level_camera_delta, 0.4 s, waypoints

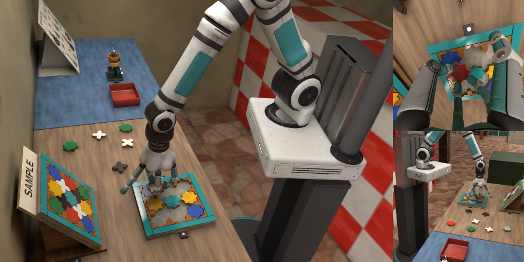R -46 743 734, -1 100 1, 68 1 -73, 34, tips 0 -23 146, 89 -29 145, 17 20 146, -17 20 147, -98 -32 141. Base. Camera 814, 6 58 81, 99 -10 0

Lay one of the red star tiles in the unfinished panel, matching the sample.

R564506436499500499485t500507497i500500500m494495497r506494497l498499499
